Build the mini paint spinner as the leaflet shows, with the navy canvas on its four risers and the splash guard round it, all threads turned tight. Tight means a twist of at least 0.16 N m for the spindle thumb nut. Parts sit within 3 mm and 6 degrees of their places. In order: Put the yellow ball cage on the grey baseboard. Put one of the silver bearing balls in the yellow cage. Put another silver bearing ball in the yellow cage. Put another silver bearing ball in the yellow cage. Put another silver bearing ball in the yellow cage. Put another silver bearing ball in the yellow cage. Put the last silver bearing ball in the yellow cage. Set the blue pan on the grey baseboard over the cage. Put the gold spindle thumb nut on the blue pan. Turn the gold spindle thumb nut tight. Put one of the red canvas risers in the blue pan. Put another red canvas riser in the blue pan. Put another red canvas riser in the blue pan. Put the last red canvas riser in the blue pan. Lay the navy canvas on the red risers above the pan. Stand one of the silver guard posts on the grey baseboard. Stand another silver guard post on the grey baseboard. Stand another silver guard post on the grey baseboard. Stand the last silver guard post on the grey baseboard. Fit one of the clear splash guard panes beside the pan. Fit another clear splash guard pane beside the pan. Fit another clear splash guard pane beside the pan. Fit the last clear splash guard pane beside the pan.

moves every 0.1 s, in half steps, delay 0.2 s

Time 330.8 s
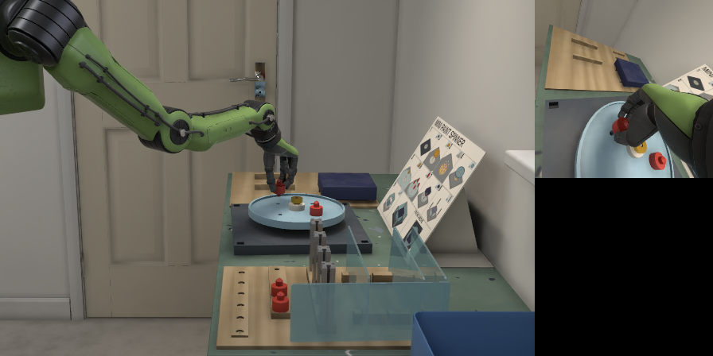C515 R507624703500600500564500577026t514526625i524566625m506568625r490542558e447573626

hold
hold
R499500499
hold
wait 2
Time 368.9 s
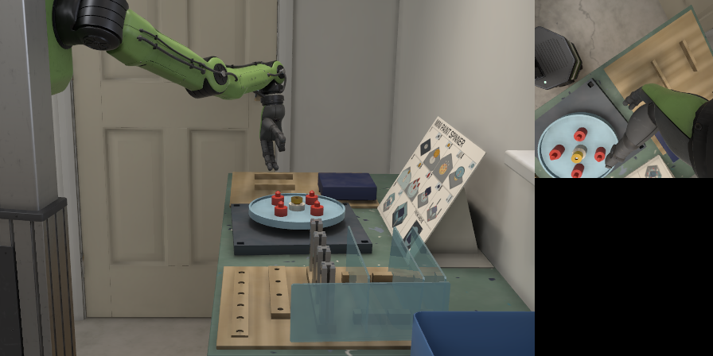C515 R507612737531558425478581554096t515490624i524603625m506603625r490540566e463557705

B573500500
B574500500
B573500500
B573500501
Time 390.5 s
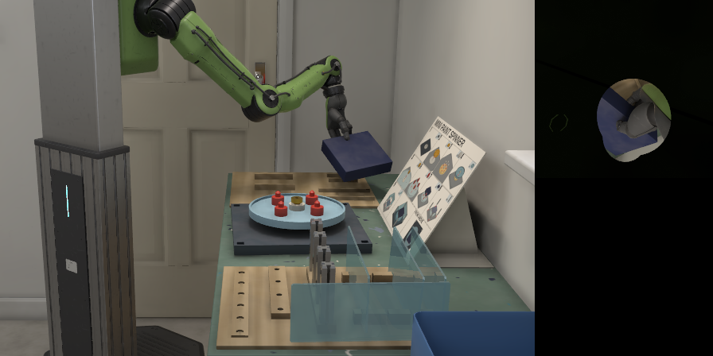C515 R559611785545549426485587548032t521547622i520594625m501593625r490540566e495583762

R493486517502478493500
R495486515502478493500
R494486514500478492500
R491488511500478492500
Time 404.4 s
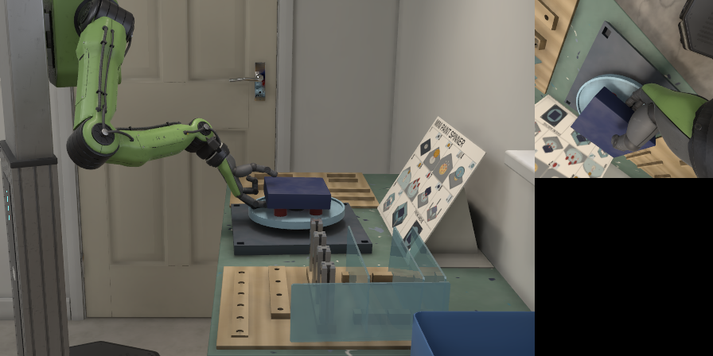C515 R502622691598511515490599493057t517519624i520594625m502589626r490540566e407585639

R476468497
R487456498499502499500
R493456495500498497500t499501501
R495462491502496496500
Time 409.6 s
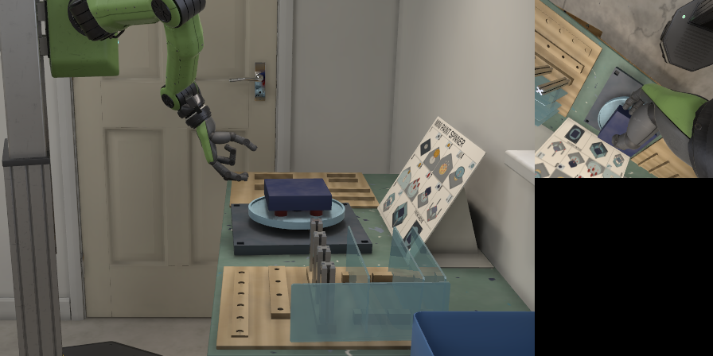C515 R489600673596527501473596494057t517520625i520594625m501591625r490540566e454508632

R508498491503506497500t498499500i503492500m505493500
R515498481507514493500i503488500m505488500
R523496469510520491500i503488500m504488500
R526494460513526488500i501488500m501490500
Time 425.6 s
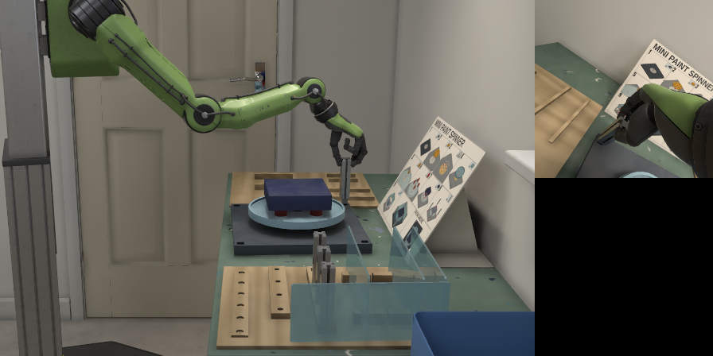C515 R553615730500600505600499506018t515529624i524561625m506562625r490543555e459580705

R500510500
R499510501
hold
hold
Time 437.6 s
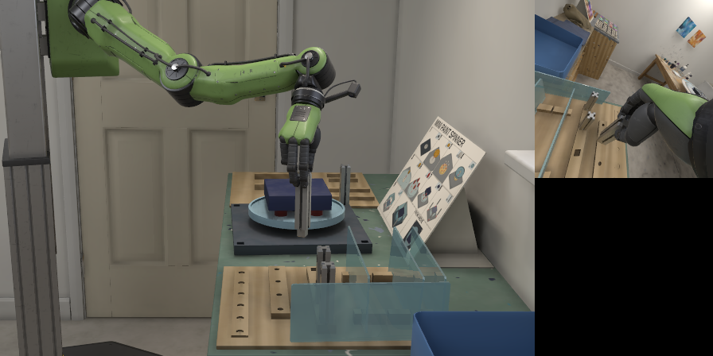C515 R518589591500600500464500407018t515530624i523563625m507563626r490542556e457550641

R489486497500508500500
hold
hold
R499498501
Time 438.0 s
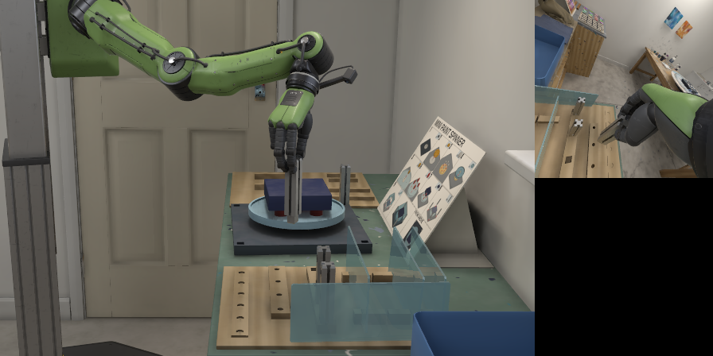C515 R513582589500600500452500412018t515530624i523563625m507563626r490542556e457547639

R499498501
B500500504
B500500515
B500500531
R502500506 B500500547
B500500559
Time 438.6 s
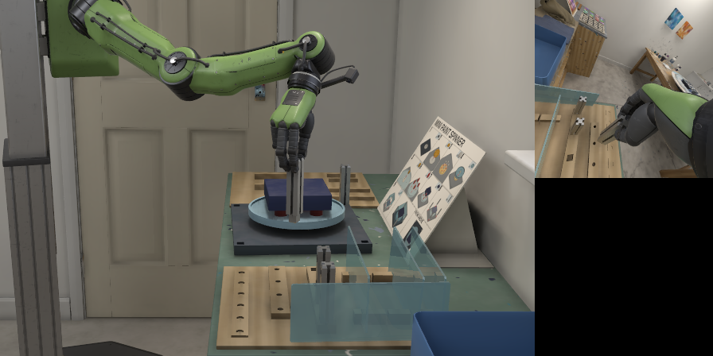C515 R514582590500600500453500412018t515530624i523563625m507563626r490542556e458547640

R501498507 B500500566
B500500569
B500500568
B500500563
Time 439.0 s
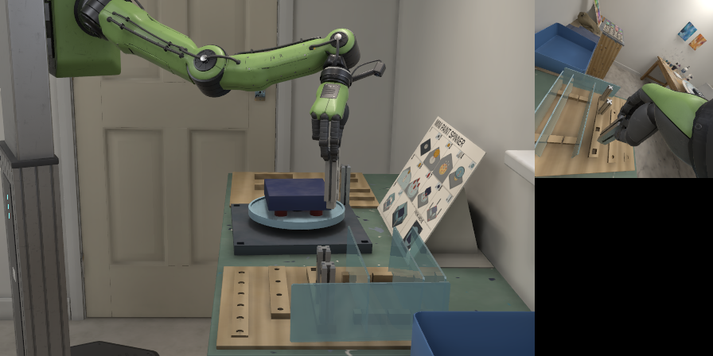C515 R536582618500600500469500405018t515530624i523563625m507563626r490542556e472547656

B500500553
B500500540
R499498496 B500500524
Rt501520493m499489495r500501500
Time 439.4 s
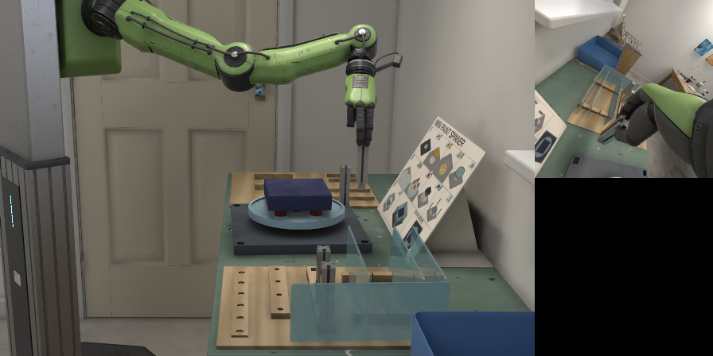C515 R554582651500600500487500401018t515530624i523563625m507563626r490542556e484547677

R499498493
hold
hold
hold
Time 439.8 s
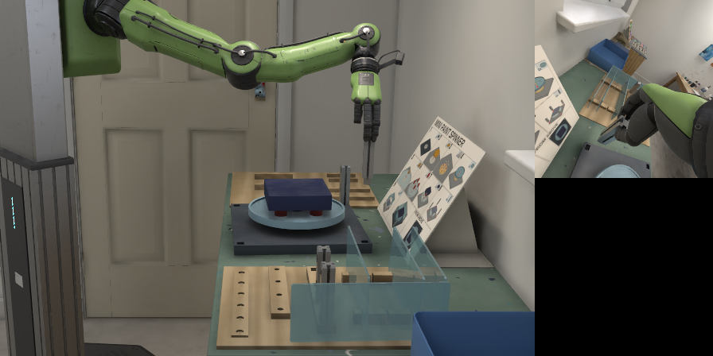C515 R557582659500600500491500400018t515530624i523563625m507563625r490543556e486547682

R500520503500502500500
R501546501500504500500
R501576501
R501594501
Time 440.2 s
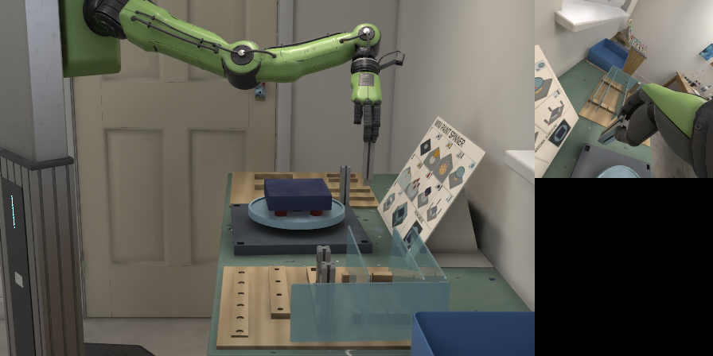C515 R557583658500600500491500400018t515530624i523563625m507563625r490543556e486547682

R500602503500496500500
R500594503499492499500
R498574504499490499500
R499548501499492499500
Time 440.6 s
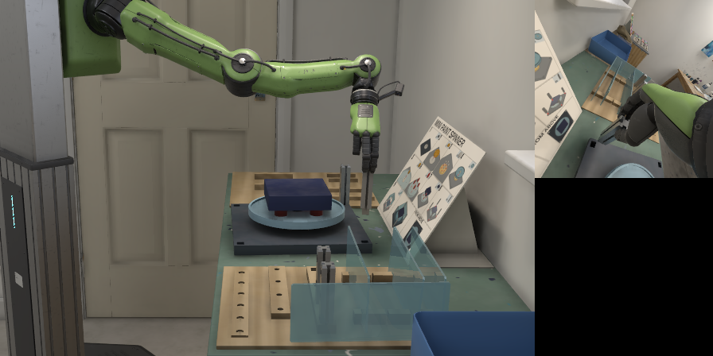C515 R558602658499600500490500400018t515530624i523563625m507563625r490543556e485552685

R500524500
R500506500500498500500
hold
hold
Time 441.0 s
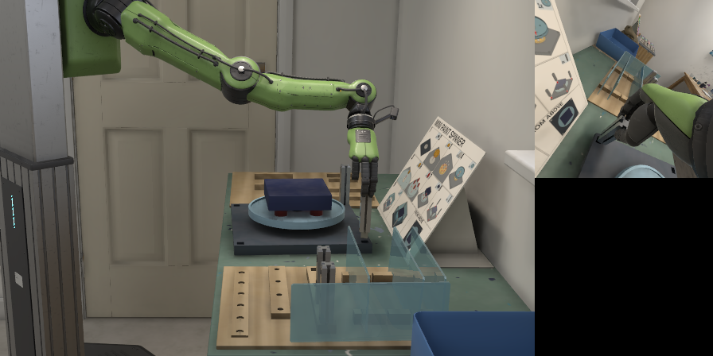C515 R557614658500600500496500400018t515530624i523563625m507563625r490543556e484557687

hold
R501502501499494499500
R503506503497488500500
R503508503497490500500
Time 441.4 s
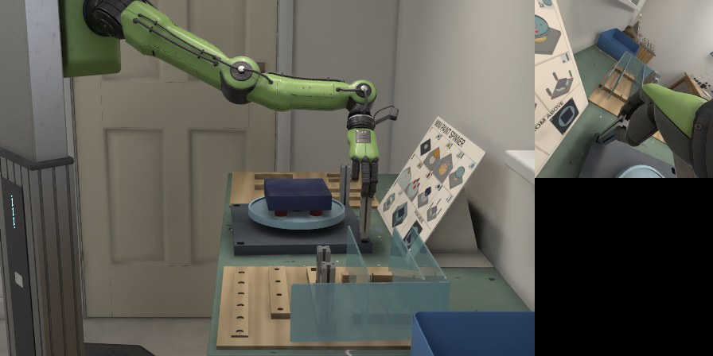C515 R557614659500600500497500400018t515530624i523563625m507563625r490543556e484557687

R501504501
R499504501
R497506500
R497510500
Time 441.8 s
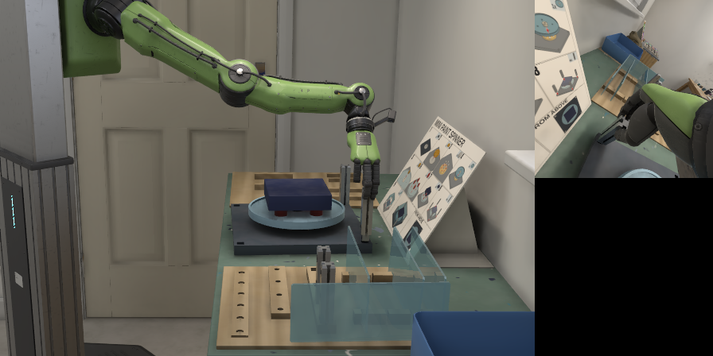C515 R558616659500600498502498400018t515530624i523563625m507563625r490543556e483558686

R500510500
hold
R500500500
hold
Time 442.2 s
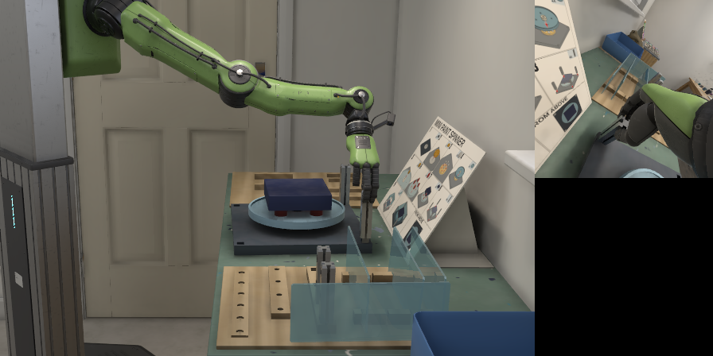C515 R558618659500600498502498400018t515530624i523563625m507563625r490543556e483559687

hold
R499510501501500499500
R497520500
R497516500
hold
R500500500
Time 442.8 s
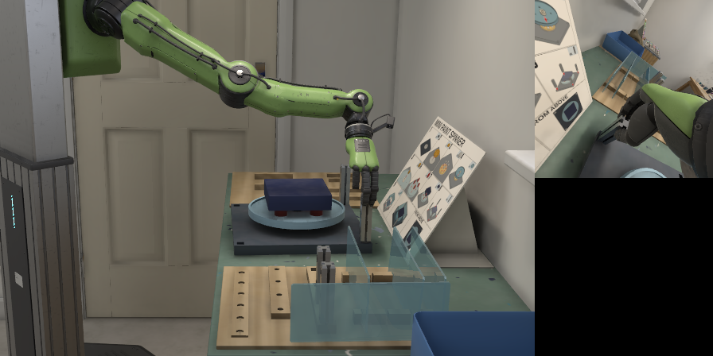C515 R558620659501600499502499400018t515530624i523563625m507563625r490543556e483559687

hold
Rt501516496i499491497m499492497
Rt500505499i500497499m500497499
Rt500499500i500501500m500501500
Rt500498500i500503500m500502500
Rt500497500i500504500m500503500
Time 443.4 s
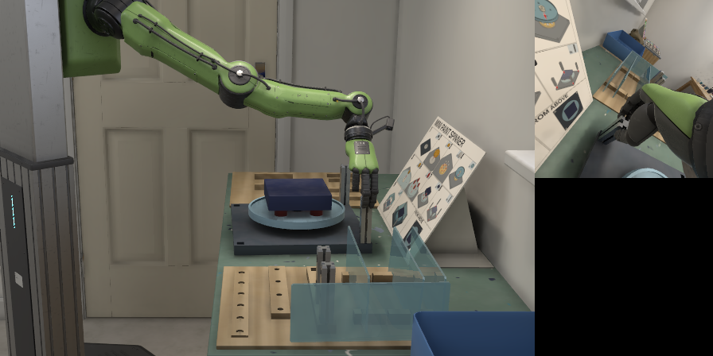C515 R558621659501600499502499400019t515529624i524563625m506563625r490543556e483559687

Rt500496500i500504500m500504500
Rt500492500i500509500m500509500r500498504
Ri500507500r500497506
Rr500497507
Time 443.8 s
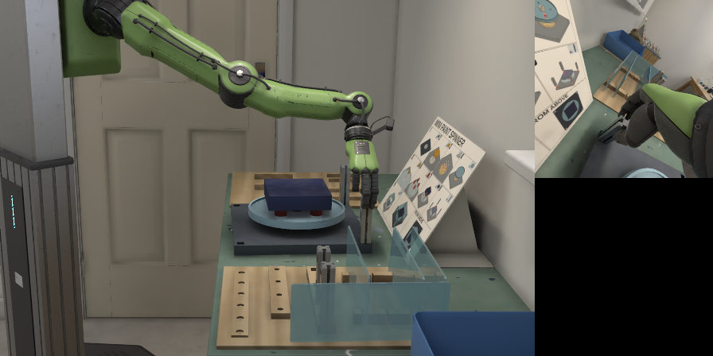C515 R558621659501600499502499400026t515526624i524567625m507567626r490543556e483559688

Rr500499506
hold
hold
hold
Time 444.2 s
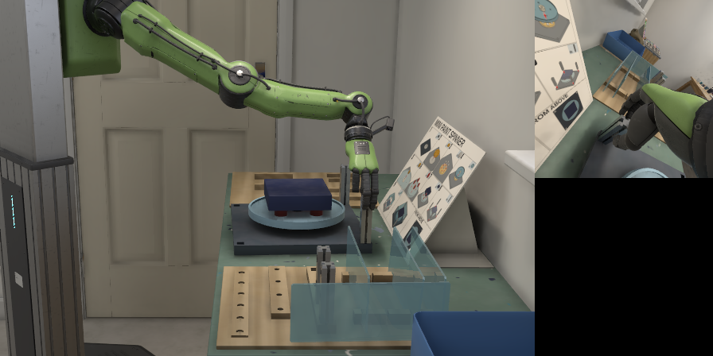C515 R557621659501600499502499400040t514519624i524574625m506574626r490540564e483559688

R500478500499506499500r500500501
R501456501499510499500
R501442504500510500500
R502442511501506501500
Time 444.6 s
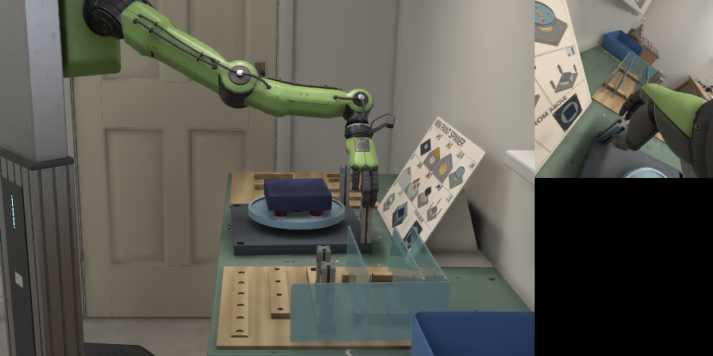C515 R558618659502600498500498400040t514519624i524574625m506574626r490540566e483559687

R507456523501498501500
R511472536501488501500
R515484553501478501500
R519488566503470500500
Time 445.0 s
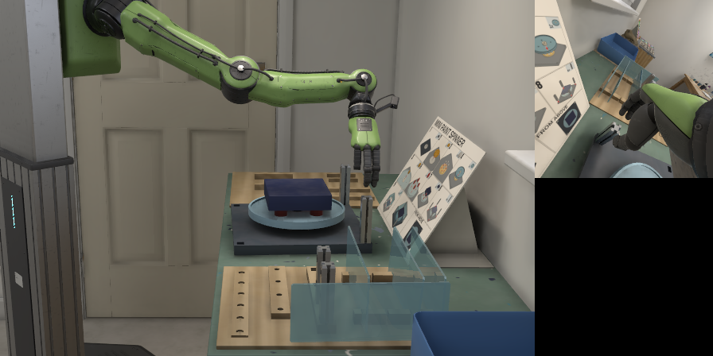C515 R559607662501600499498499400040t515519624i524574625m506575626r490540566e484556686

R517492576503464500500
R514492579501462501500
R512492580501462501500
R509492580503464500500
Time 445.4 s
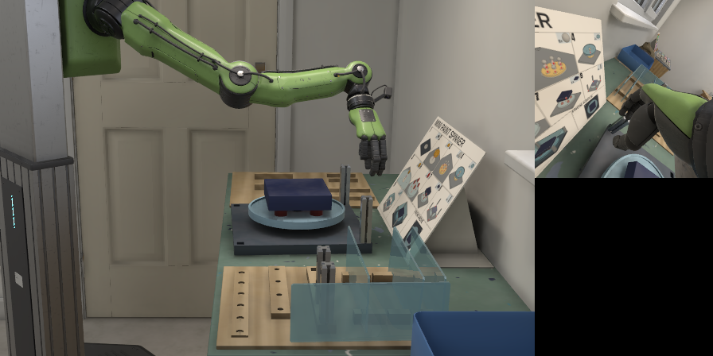C515 R562605675501600500518500402040t515519624i524574625m506575626r490540566e483559689

R506492583503464500500
R504492582501464501500
R500492581501462501500
R497494581501462501500
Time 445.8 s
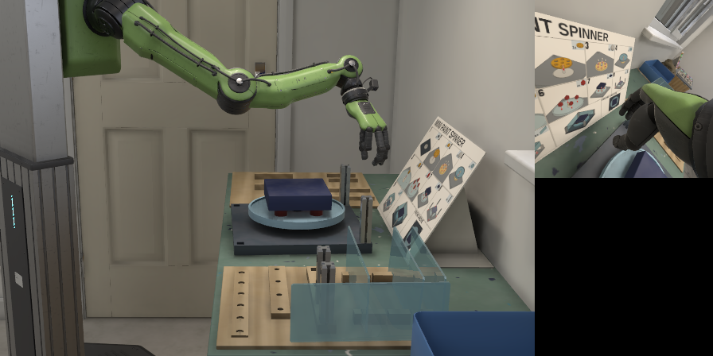C515 R564603694500600502548502412040t515519624i524574625m506575626r490540566e481564692

R492494585503462500500
R489492584501464499500
R487492584501464499500
R482494585500462500500
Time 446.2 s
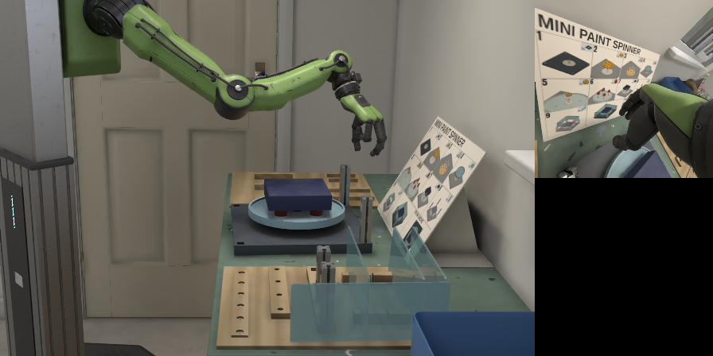C515 R562601712499600502570503429040t515519624i524574625m506575626r490540566e479568697

R479494585500462500500
R475494586500464500500
R471494585500464500500
R467494586500464500500
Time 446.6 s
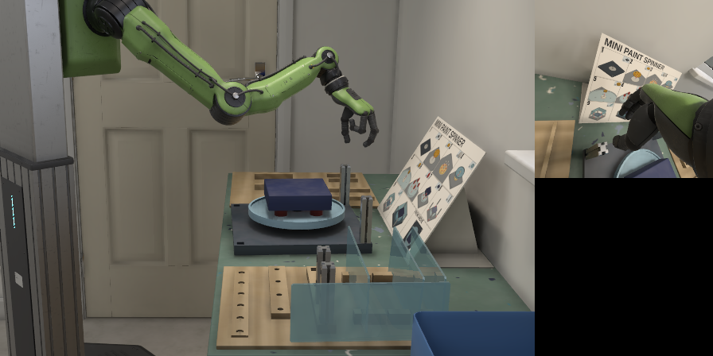C515 R558600729498600502587502451040t515519624i524574625m506575626r490540566e477573703

R462494584500464500500
R458494583500462500500
R456494582501462499500
R451494581501464499500
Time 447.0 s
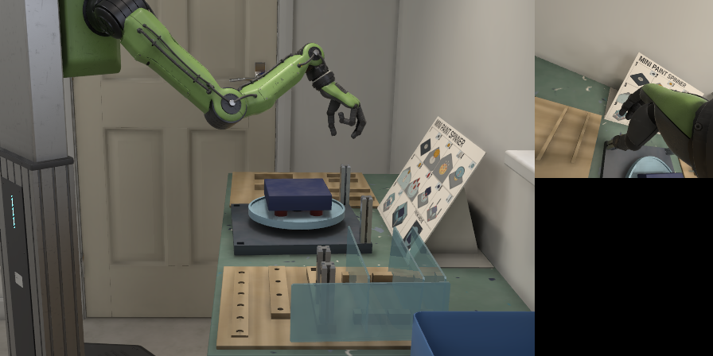C515 R551599747498600501597502477040t515519624i524574625m506575626r490540566e473577710

R447494579500464500500
R445494576500462500500
R443496572500464497500
R447498563501468499500
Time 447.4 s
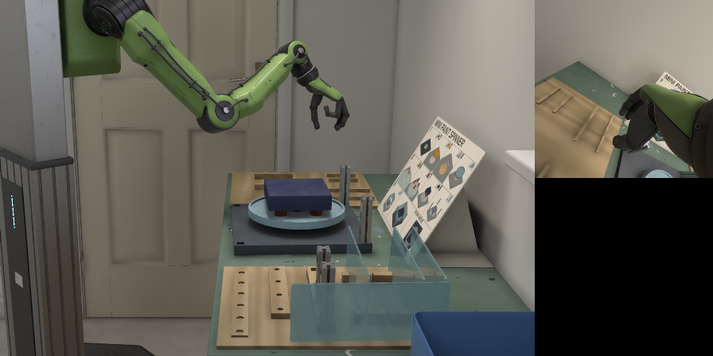C515 R542597762499600501600501502040t515519624i524574625m506575626r490540566e468582717

R456500550500476500500
R468500534500482500500
R483500517
hold
